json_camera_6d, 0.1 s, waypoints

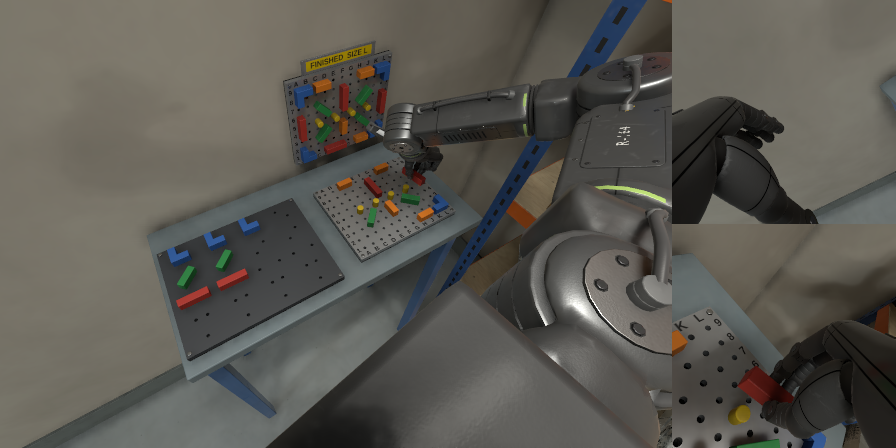R 183 -119 749, -1 60 80, 75 -52 40, 10, tips 13 27 104, 19 50 105, 5 50 105, -8 34 48, -18 34 43. L -426 77 281, 0 60 80, 62 62 -47, 81, tips 13 10 103, 18 -89 104, 3 -90 105, -11 -90 102, -24 -88 86. Base. Head -38 53. Camera 1480, 0 -60 -80
{"right": {"position": [0.183, -0.119, 0.749], "rotation": [-0.658, -0.604, 0.450, 0.753, -0.521, 0.402], "gripper": 0.010, "thumb": [0.013, 0.027, 0.104], "index": [0.019, 0.050, 0.105], "middle": [0.005, 0.050, 0.105], "ring": [-0.008, 0.034, 0.048], "little": [-0.018, 0.034, 0.043]}, "left": {"position": [-0.426, 0.077, 0.281], "rotation": [0.783, -0.497, 0.376, 0.623, 0.624, -0.472], "gripper": 0.081, "thumb": [0.013, 0.010, 0.103], "index": [0.018, -0.089, 0.104], "middle": [0.003, -0.090, 0.105], "ring": [-0.011, -0.090, 0.102], "little": [-0.024, -0.088, 0.086]}, "base": [0.000, 0.000, 0.000], "head": [-0.672, 0.924]}

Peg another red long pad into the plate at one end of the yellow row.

{"right": {"position": [0.209, -0.117, 0.781], "rotation": [-0.508, -0.686, 0.521, 0.861, -0.405, 0.307], "gripper": 0.000, "thumb": [0.015, 0.043, 0.098], "index": [0.018, 0.042, 0.102], "middle": [0.005, 0.042, 0.101], "ring": [-0.008, 0.034, 0.048], "little": [-0.018, 0.034, 0.043]}, "left": {"position": [-0.427, 0.077, 0.280], "rotation": [0.782, -0.497, 0.376, 0.623, 0.625, -0.471], "gripper": 0.081, "thumb": [0.013, 0.010, 0.103], "index": [0.018, -0.089, 0.104], "middle": [0.003, -0.090, 0.105], "ring": [-0.011, -0.090, 0.102], "little": [-0.024, -0.088, 0.086]}, "base": [0.001, 0.000, 0.000], "head": [-0.671, 0.920]}
